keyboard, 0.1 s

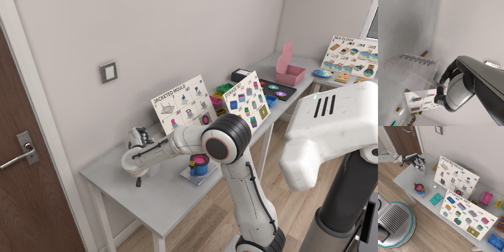R -163 733 959, 53 34 78, -83 0 56, 0, tips 25 50 155, 26 80 157, 9 64 89, -14 61 80, -31 59 72. Base. Camera 879, 0 56 83, 100 -1 0

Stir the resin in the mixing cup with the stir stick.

> d5 s7 x1
